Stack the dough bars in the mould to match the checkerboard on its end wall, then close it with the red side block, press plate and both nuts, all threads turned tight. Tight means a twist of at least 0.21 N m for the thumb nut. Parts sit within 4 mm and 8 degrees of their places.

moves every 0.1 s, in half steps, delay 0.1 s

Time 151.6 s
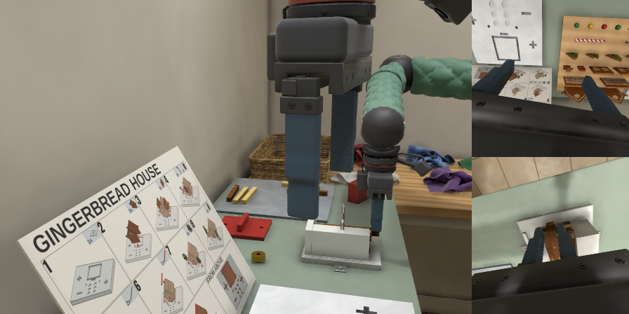C515 R577596471500600500474500404022e631523584 L519530334500600500456501410110e612497250

R493478599e564488548
R489492610
R489498612
R489502612502502501500
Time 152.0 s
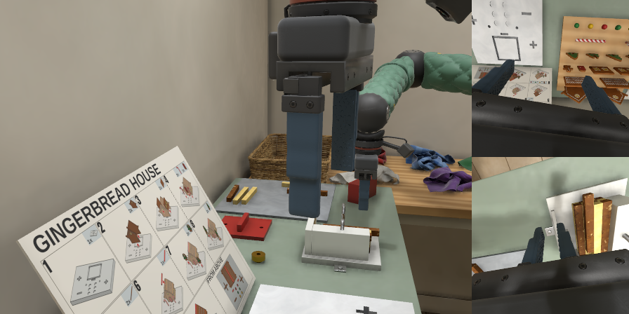C515 R575594492500600499473500404022e646522595 L520529334500600500456500410110e612497250

R489502610
R489502610e566502536
R490502615500502500500e563500531
R491500611
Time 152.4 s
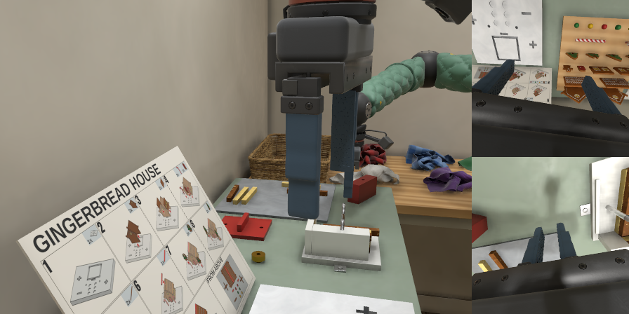C515 R572595515500600500472500404022e661523603 L520529334500600500456500410110e612498250

R488500614
R489502612
R489502610502502501500
R491502611e538500512
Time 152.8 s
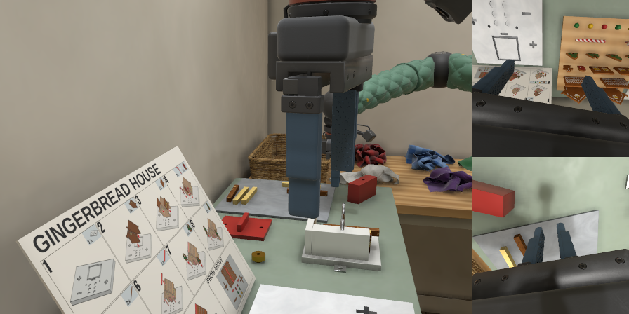C515 R570596538500600500471500404022e674524608 L520529334500600500456500410110e612497250

R489502612 Le486508504
R489502610499502502500
R492512603
R493526592
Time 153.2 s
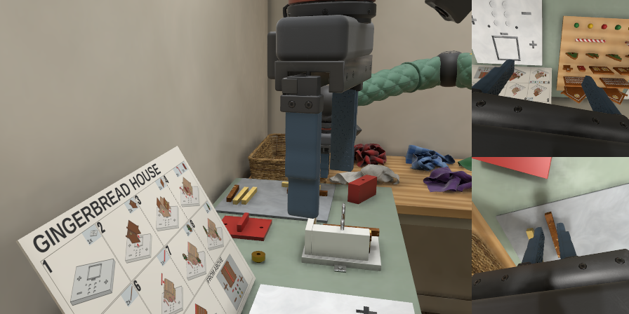C515 R567597561500600499470499405022e683524611 L520529334500600500456500410110e612497250

R495530561
R498532531
R502522507
R502506501
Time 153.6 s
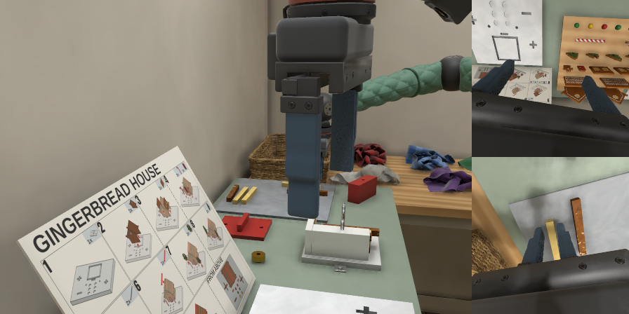C515 R566604569500600500470500405022e684527612 L519530334500600500456500410110e612497250

hold
hold
R497512503500506500500
R489526507500510500500
R492532506500508500500
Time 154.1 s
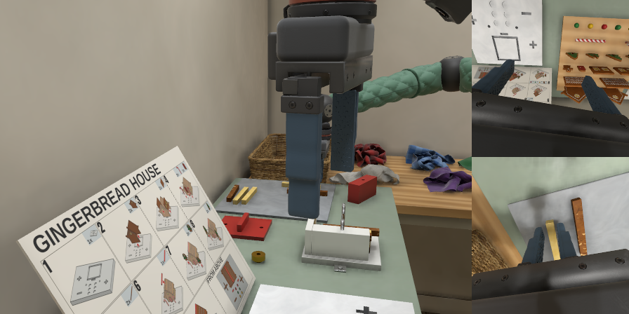C515 R566605570500600500467500406022e683529611 L520529334500600500456500410110e612497250

R497526503
R502516501
R504506501502500501500
hold
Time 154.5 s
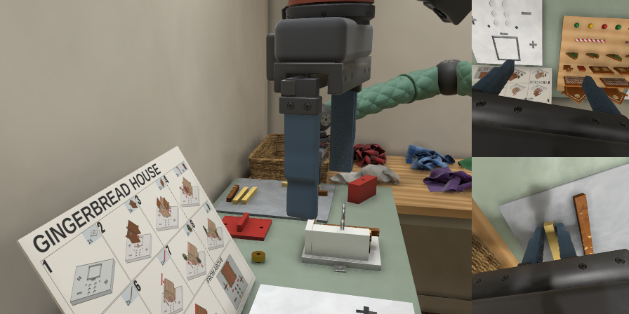C515 R564610570500600500465500406022e682530611 L519529334500600500456500410110e612497250

R502498501500500500500
hold
R502498501500500500489
hold
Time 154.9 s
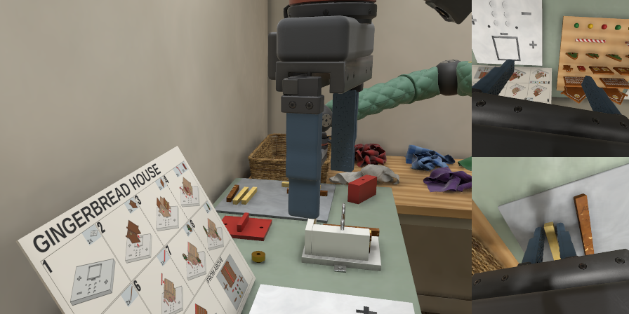C515 R564611570500600500465500406022e682530611 L520529334500600500456500410110e612497250

hold
hold
hold
hold
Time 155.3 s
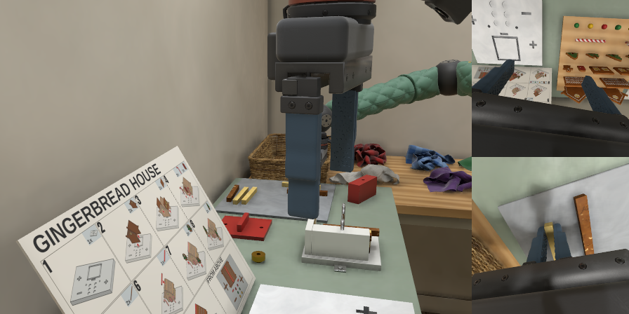C515 R564611570500600501465501406012e682530611 L520529334500600500456500410110e612497250

R503478499
R505458491
R510448461500498500500e487476496
R520450426
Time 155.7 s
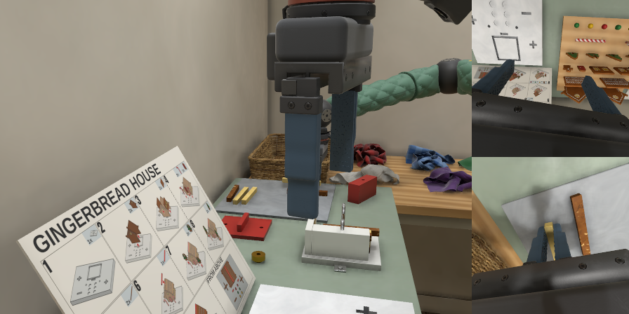C515 R565604567500600501465501406012e682527611 L520529334500600500456500410110e612497250

R523458404500498500500
R523466396
R525472390498498499500
R526472395498496499500
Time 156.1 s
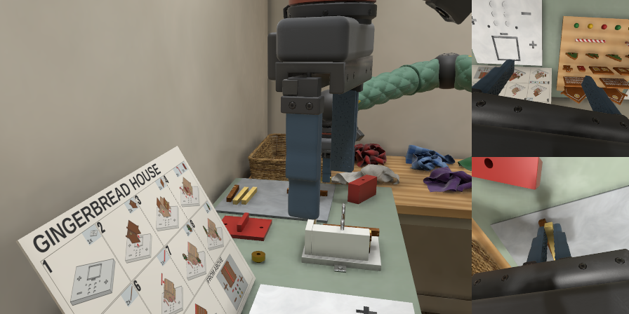C515 R569597546500600501466501406012e678525610 L520530334500600500456500410110e612498250

R527470391e454488485
R526470393e447484481
R527472391500498500500e440482476
R526474393e440488476
